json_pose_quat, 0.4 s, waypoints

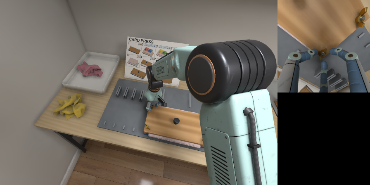R 458 247 95, -3 -1 -100, -25 97 0, 38, tips 0 -27 146, 24 13 147, -24 14 147. Base. Camera 44 227 738, 60 14 -79, 23 -97 0
{"arm": {"position": [0.458, 0.247, 0.095], "rotation": [0.016, 0.126, -0.992, 0.001], "gripper": 0.038, "thumb": [0.000, -0.027, 0.146], "index": [0.024, 0.013, 0.147], "middle": [-0.024, 0.014, 0.147]}, "base": [0.000, 0.000, 0.000]}

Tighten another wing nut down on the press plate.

{"arm": {"position": [0.459, 0.248, 0.081], "rotation": [0.016, 0.122, -0.992, 0.001], "index": [0.025, 0.013, 0.147]}}
